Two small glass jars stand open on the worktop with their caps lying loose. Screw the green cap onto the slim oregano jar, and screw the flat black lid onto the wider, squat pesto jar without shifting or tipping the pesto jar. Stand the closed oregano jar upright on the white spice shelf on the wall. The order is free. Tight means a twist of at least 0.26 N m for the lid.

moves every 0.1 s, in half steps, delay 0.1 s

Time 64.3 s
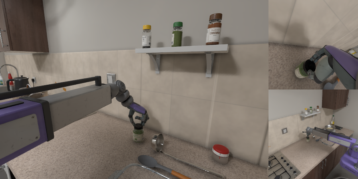C513 R506586414501600500597499523032t512524620i524571623m507573622r492530573l483531565e469536382

R502528499499510502500t503503501i499499500m499498501r500499498l501500500
R502534501499524502500r500499497
R502536501499536502500r500499496l500500499
R500536500499542502500t504502501
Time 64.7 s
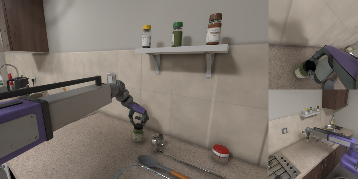C513 R506586415500600500599499510032t511525620i524570623m507573622r492530572l483531564e469536385

R500536500499536504500t505501501i500501500m499499501r500500498
Rr499500500l501500502
Rt506500501r500500501
R501536498t507499501r500500502l500501503
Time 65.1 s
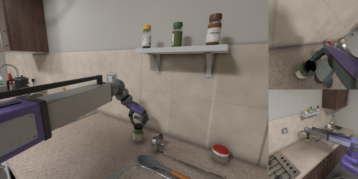C513 R506586415500600500600500496032t509525620i524569623m507573622r492530573l482531565e468536390

Rl500501503
R501536498499500502500
R501534498499482504500i500503500m499500501r500501501l500501502
R499530496499466504500t506497502i500504500m499501501r500501503l500501503
R501522496499472504500t505496502i500505500m500502501l500500504
R500510500t503496502r499501503l500501504
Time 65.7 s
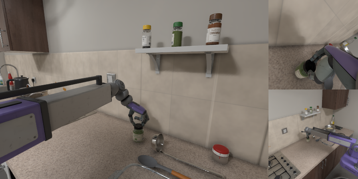C513 R506586414500600500599500510033t514524620i524571623m506572622r492531576l482532568e469536385

R502500501t501495502i500504500l500501502
R500490500501498502500t501494502i500505501m500503502r500500501l500501501
R500488500m500503502
Rt501498501m500501501
